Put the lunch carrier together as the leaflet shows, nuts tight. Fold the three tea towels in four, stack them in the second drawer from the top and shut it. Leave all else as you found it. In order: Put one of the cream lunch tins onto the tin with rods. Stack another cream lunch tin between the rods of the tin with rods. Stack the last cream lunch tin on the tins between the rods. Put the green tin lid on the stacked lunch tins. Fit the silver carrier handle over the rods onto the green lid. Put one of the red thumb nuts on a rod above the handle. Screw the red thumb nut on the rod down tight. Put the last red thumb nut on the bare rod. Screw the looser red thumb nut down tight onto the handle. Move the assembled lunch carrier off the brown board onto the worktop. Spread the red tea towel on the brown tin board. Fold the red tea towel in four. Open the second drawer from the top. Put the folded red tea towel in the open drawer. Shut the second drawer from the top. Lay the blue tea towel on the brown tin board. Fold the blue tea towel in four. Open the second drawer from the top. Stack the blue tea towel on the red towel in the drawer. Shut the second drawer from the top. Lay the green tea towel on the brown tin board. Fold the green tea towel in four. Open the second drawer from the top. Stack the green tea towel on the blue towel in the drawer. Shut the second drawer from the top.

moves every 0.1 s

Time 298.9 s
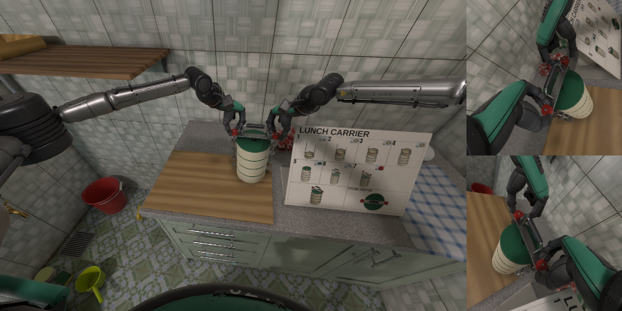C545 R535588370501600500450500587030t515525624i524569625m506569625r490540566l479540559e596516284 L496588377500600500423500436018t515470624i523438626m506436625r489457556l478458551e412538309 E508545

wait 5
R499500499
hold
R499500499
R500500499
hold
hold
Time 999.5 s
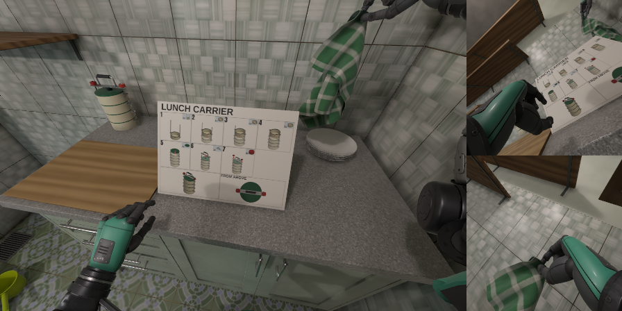C541 R576498380468557575477418553000t516541623i516555624m507545563r490543556l478542551e595562291 L445597311519547586490588454017t515476624i515431626m507457574r490460566l478461560e423585176 E492538

R511494472501505500500
R509494471501504500500
R506495471501504500500
R503496470500504500500
R500496470500503501500
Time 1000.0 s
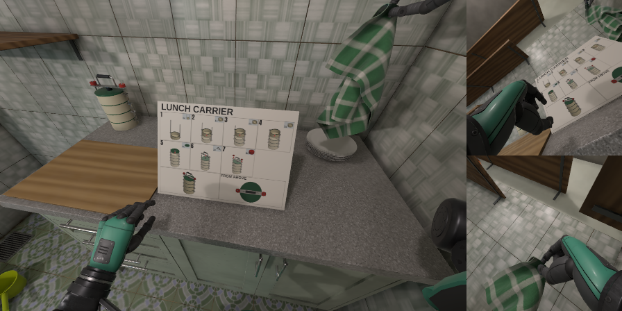C541 R579495365474556579482417553000t516541623i516555624m507545563r490543556l478542551e599566284 L445597311519547586490588454017t515476624i515431626m507457574r490460566l478461560e423585176 E492538

R497497469501503501500e500509494
R495498470
R494499470501502500500
R494498470501502500500
R494498471
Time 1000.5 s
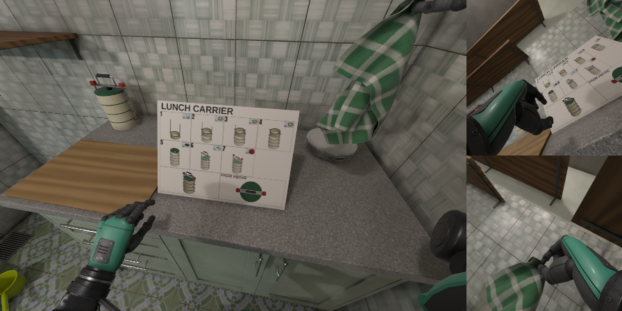C541 R577494348477553581485415551000t516541623i516555624m507545563r490543556l478542551e599571280 L445597310519547586490588454017t515476624i515431626m507457574r490460566l478461560e423585176 E492538

R494499474500501500500
R495499478500502500500
R497499485
R498499491500500500500
R499500496
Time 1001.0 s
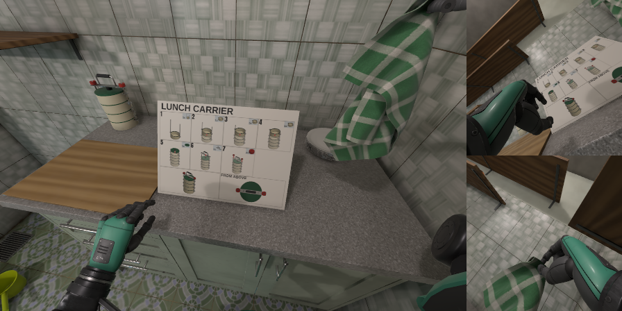C541 R575494339478553582486415551000t516541623i516555624m507545563r490543556l478542551e600572279 L445597310519547586490588454017t515476624i515431626m507457574r490460566l478461560e423585176 E492538

hold
R500500500
hold
hold
hold
